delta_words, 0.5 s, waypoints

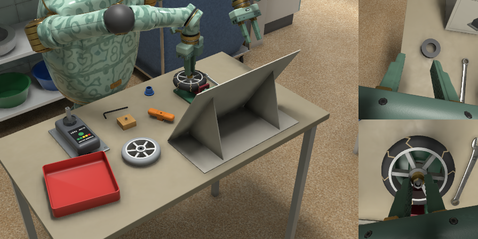R 28 883 1495, -1 100 0, 56 0 83, 20. L 272 822 1624, 33 79 -52, -85 1 -53, 40. Camera 1799, -1 60 80, 100 1 0

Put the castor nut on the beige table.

R right 1 ccw 4 close 20 L down 1
